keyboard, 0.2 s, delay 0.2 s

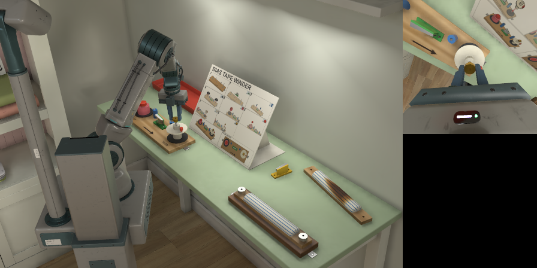R -173 1017 1784, 1 100 0, 96 -1 -27, 26. Base. Camera 1141, -3 53 85, 100 6 0

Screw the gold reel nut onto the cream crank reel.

> f5 x11
